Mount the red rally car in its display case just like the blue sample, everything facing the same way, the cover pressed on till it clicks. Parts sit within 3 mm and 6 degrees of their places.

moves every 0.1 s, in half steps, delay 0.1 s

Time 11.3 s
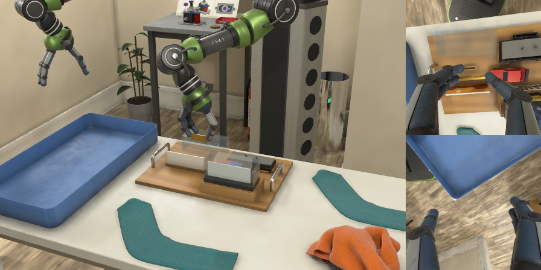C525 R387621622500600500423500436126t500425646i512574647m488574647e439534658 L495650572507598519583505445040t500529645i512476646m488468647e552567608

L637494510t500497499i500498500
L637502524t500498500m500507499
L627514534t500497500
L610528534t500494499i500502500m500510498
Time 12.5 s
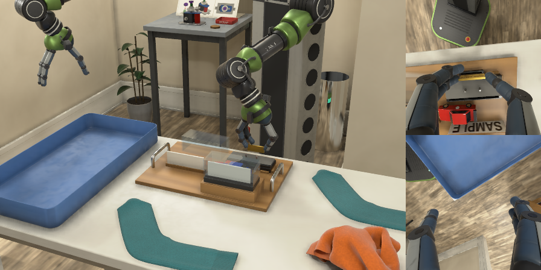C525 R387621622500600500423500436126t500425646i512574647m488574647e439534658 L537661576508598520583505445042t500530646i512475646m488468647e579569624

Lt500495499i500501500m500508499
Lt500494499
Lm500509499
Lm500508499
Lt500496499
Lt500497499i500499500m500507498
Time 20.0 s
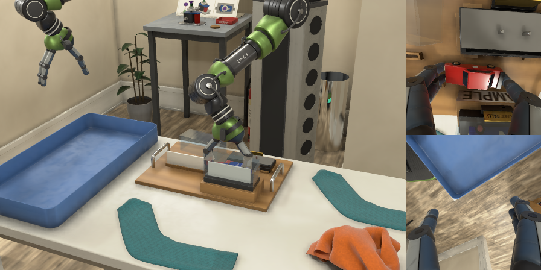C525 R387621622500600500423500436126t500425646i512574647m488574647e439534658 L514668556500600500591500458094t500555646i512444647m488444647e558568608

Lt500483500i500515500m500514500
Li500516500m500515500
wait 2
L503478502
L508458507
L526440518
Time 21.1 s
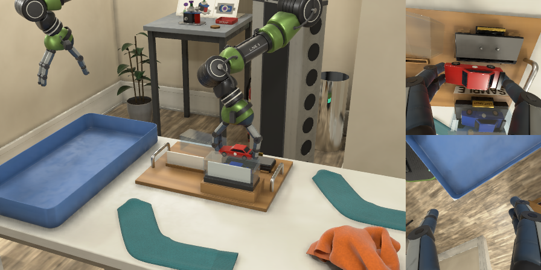C525 R387621622500600500423500436126t500425646i512574647m488574647e439534658 L522657561500600500591500459092t500553646i512444647m488444647e569569616

L556504536
L534508521500498500500
L519512511
hold
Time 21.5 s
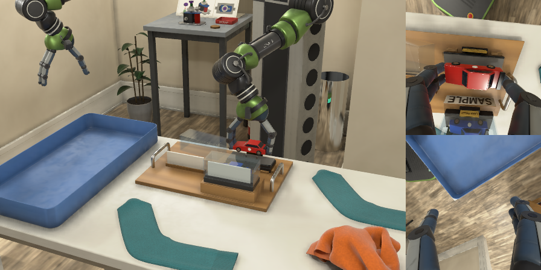C525 R387621622500600500423500436126t500425646i512574647m488574647e439534658 L531658567500600500592500461092t500553646i512445647m488444647e578569623

hold
hold
hold
hold
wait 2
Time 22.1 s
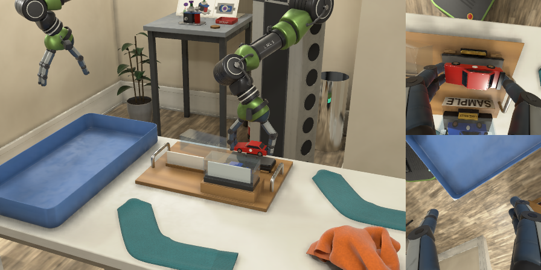C525 R387621622500600500423500436126t500425646i512574647m488574647e439534658 L532659567500600500592500461092t500553646i512444647m488444647e578569623

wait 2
L501508503
L501516503497498501500
L501522503
L501520503
L502516501
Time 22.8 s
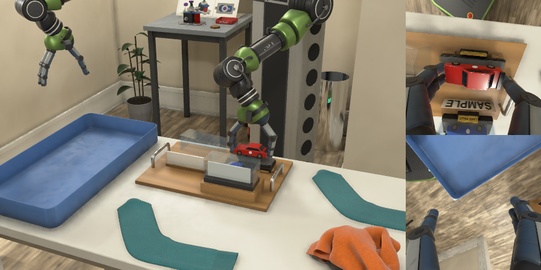C525 R387621622500600500423500436126t500425646i512574647m488574647e439534658 L532661567500600499592500461092t500553646i512444647m488444647e578569623

L500512500
hold
hold
L502500501
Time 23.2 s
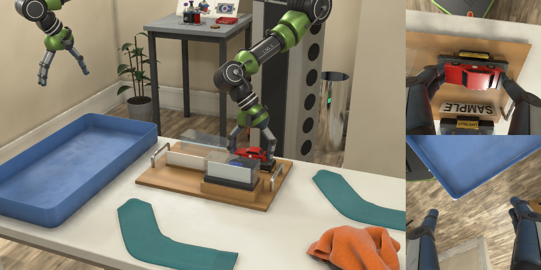C525 R387621622500600500423500436126t500425646i512574647m488574647e439534658 L532664567500600499592500462092t500554646i512445647m488444647e577569622

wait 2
L502502501t500492501i500508501m500507501
Lt500501500i500500501m500500501
Lt500501500i500498500m500498500
L502500501500500500500t500502500i500497500m500498500
Lt500503500i500497500m500497500
Lt500506500i500495500m500496500
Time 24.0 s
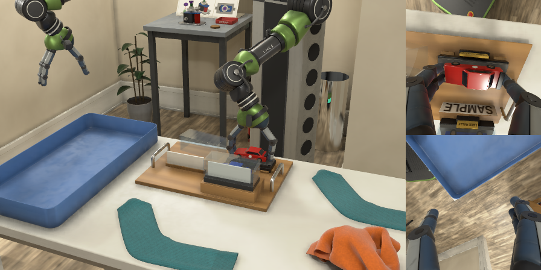C525 R387621622500600500423500436126t500425646i512574647m488574647e439534658 L532664567499600499592501461097t500556646i512442647m488442647e577569622

Lt500506500i500495500
Lt500504500i500495500m500499500
L502490501t500508500i500491500m500493500
L502474501t500512500i500489500m500487500
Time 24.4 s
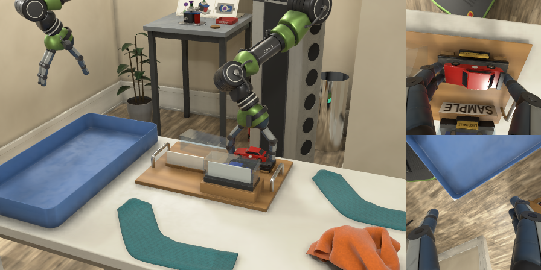C525 R387621622500600500423500436126t500425646i512574647m488574647e439534658 L532664567499600499592500462108t500562646i512436647m488439647e577569622

L493450500t500512500
L478430498500502500500
L452428495500504500500
L424442491500506500500
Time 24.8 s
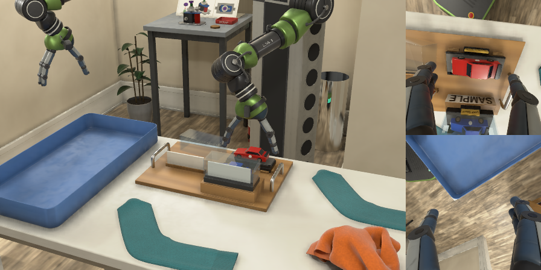C525 R387621622500600500423500436126t500425646i512574647m488574647e439534658 L529655567499600499592500461126t500575646i512426647m488426647e579569623

L398464488500508500500
L383484486501508498500
L378498485503508499500
L380506486503508499500
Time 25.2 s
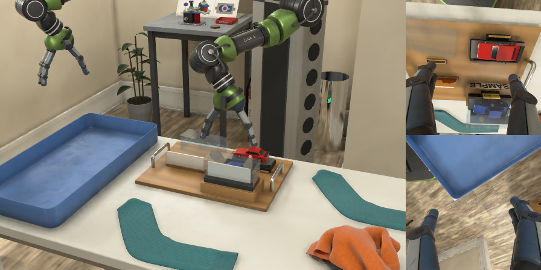C525 R387621622500600500423500436126t500425646i512574647m488574647e439534658 L512649565500600499590499457126t500576646i512426647m488426647e570569617

L389510487
L401512490500504500500
L421510492499504502500
L440508495
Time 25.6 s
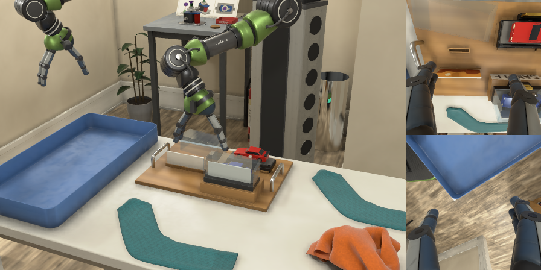C525 R387621622500600500423500436126t500425646i512574647m488574647e439534658 L493652563501600500589499454126t500575646i512426647m488426647e553567608

L458506496
L474504496
L487502499
hold
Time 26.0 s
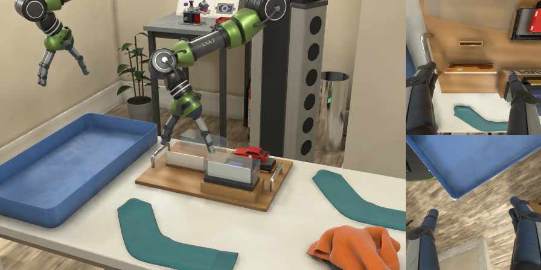C525 R387621622500600500423500436126t500425646i512574647m488574647e439534658 L486653562500600500588500453126t500575646i512426647m488426647e544565605

hold
hold
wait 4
L500514500
L500526500
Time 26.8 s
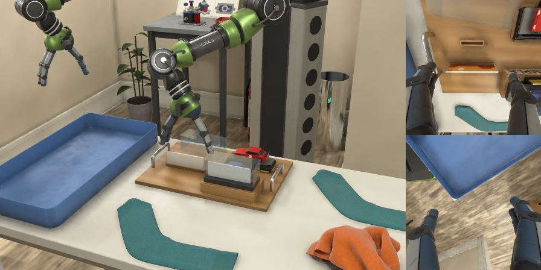C525 R387621622500600500423500436126t500425646i512574647m488574647e439534658 L485653562500600500588500453126t500575646i512426647m488426647e543565604

L500534500
L502532501
L500524500
L502518501
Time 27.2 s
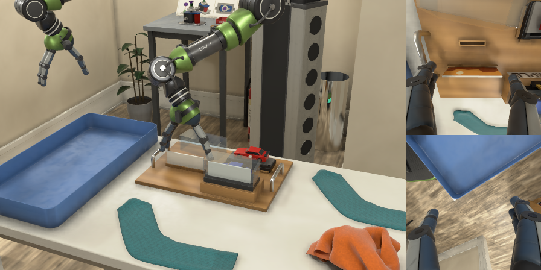C525 R387621622500600500423500436126t500425646i512574647m488574647e439534658 L485659562500600500588500453126t500575646i512426647m488426647e540564603

hold
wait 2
Lt500495500i500504500m500504500
Lt500488500i500512500m500512500
hold
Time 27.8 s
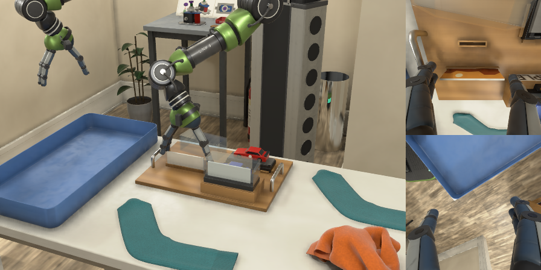C525 R387621622500600500423500436126t500425646i512574647m488574647e439534658 L485660562500600500588500453126t500575646i512426647m488426647e539563602

Lt500496500i500500499m500501500
Lt500491503i500505502m500506502
Lt500476504i500517504m500519504
Lt500459499i500533502m500534502
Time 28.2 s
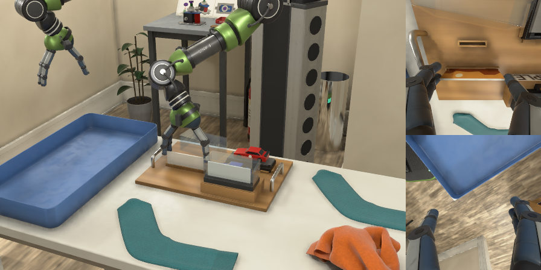C525 R387621622500600500423500436126t500425646i512574647m488574647e439534658 L485660562500600500588500453114t500565646i512435647m488434647e539563602

Lm500534501
Li500518498m500537501
L497498501502502501500t500471499i500504499m500534502
L495498501t500480501i500494501m500529504
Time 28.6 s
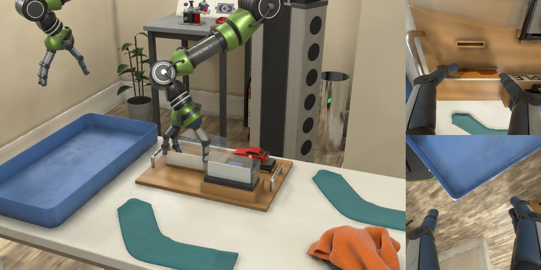C525 R387621622500600500424500436126t500425646i512574647m488574647e439534658 L486661562501600499588499453091t500556647i512466649m488431646e539563602

Lt500488501i500486501m500523504
Lt500496501i500482500m500517504
Lt500500501i500483499m500513503
L499494502t500501500i500485498m500509502
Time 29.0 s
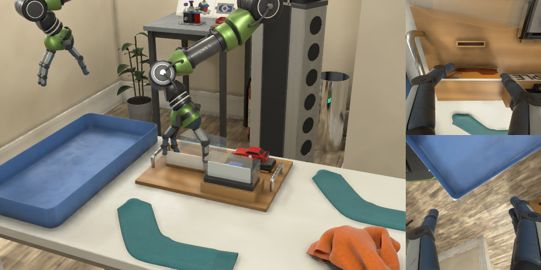C525 R387621622500600500423500436126t500425646i512574647m488574647e439534658 L485661562501600500588499453097t500559647i512458650m488432646e538563602

L503478502t500496501i500493499m500512502
L512462503t500485502i500504500m500517503
L541452501t500472502i500516501m500526503
L576454501t500468501i500519501m500529503
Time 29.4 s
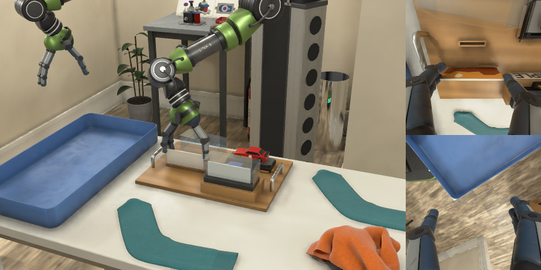C525 R387621622500600500423500436126t500425646i512574647m488574647e439534658 L485658562500600500588500452106t500563646i512444649m488435647e540564603

L608466502t500471500i500515500m500532502
L626476503t500479500i500504499m500529503
L635482504t500489500i500494499m500525503
L633484503t500496500i500487499m500522503
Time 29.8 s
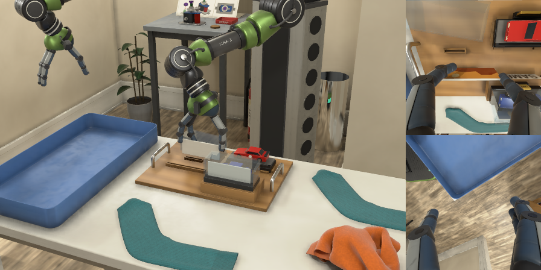C525 R387621622500600500423500436126t500425646i512574647m488574647e439534658 L500651562500600500588500452093t500555647i512462649m488429645e557568610

L622486503t500498500i500486499m500518503
L607488504t500498500i500488499m500514503
L584492504t500498501i500492499m500512503
L561494504t500499500i500494499m500510502
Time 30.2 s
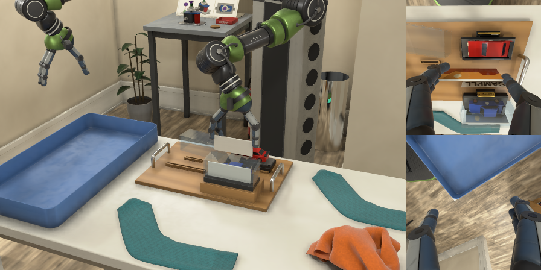C525 R387621622500600500423500436126t500425646i512574647m488574647e439534658 L522649562500600501588501452104t500561645i512448648m488433645e574569619

L540496503t500498501m500508502
L525496501i500497500
L515498502t500496501i500498500
Lt500493501i500501500m500508501
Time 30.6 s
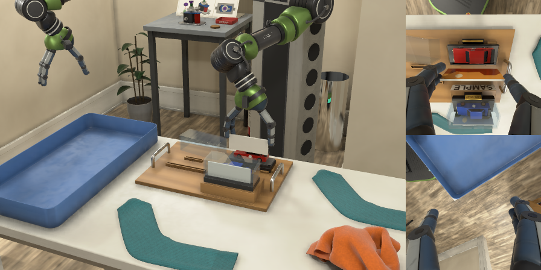C525 R387621622500600500423500436126t500425646i512574647m488574647e439534658 L529648563500600500588500452108t500564645i512443647m488435646e579569624

Lt500489502i500504501m500511502
Lt500486502i500507501m500514502
Lt500489502i500505501m500514503
Lt500492501i500501500m500512502
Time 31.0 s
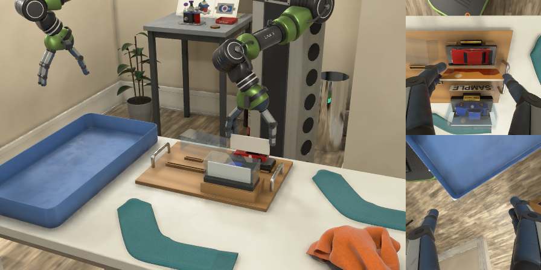C525 R387621622500600500423500436126t500425646i512574647m488574647e439534658 L531648563500600500588500452106t500562646i512445648m488434646e579569625

Lt500495501i500497499m500511502
Lt500497501i500496499m500510502
Lt500498500i500496499m500509502
Lt500498501i500496500m500508502
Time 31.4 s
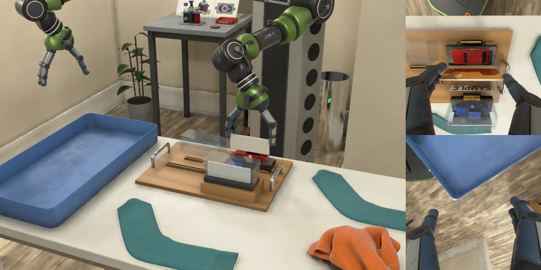C525 R387621622500600500423500436126t500425646i512574647m488574647e439534658 L531648563500600500588500452107t500563645i512444647m488434646e579569624

Li500498500m500508502
Lt500496501m500508502
Lt500492501i500503500m500511502
L502500501t500486502i500507501m500515503
L499512502501500498500t500483502i500510501m500518503
L496528502t500486502i500506501m500516503
L496538502503500499500t500491501i500501500m500515502
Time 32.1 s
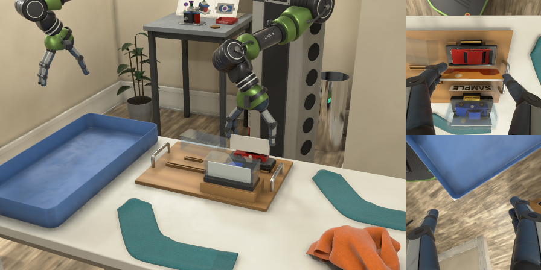C525 R387621622500600500423500436126t500425646i512574647m488574647e439534658 L531648563500600500588500453104t500561646i512447648m488434646e579569624

L499540502t500495501i500496499m500513502
L500532500t500497501i500494499m500512502
L502526501t500498500i500494499m500510502
L502520501i500495499m500509501
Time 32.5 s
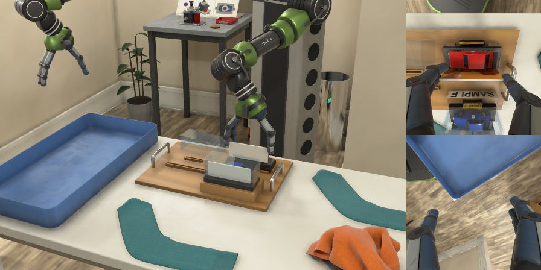C525 R387621622500600500423500436126t500425646i512574647m488574647e439534658 L530655563501600502588500452105t500562646i512447648m488434646e577569622

L503516502t500497500m500508501
hold
L502504501t500497501i500498500m500506502
hold
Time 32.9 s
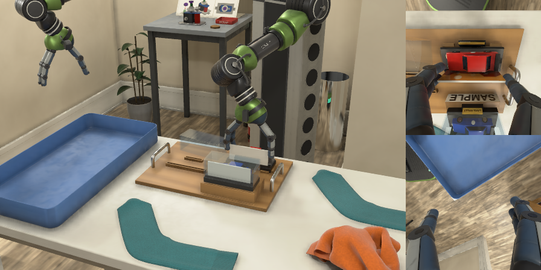C525 R387621622500600500423500436126t500425646i512574647m488574647e439534658 L530658563501600502588500452108t500563645i512442647m488435645e576569622

hold
Lt500498501i500499500m500505501
Lt500495501i500501500m500507501
Lt500493501i500503500m500509501
Lt500490502i500505501m500511502
Lt500492501m500510502
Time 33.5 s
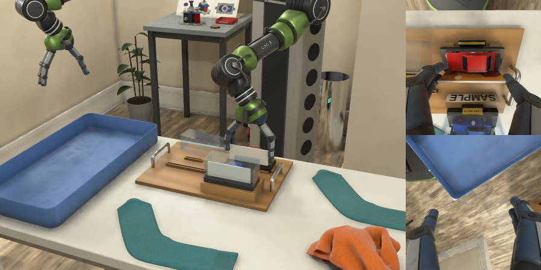C525 R387621622500600500423500436126t500425646i512574647m488574647e439534658 L530658563501600502588500452108t500563645i512441647m488435646e576569622

Lt500495501i500500501m500509502
L502496501503498499500t500497501i500497500m500508502
L501492503507498497500t500498501
L502492501m500507502
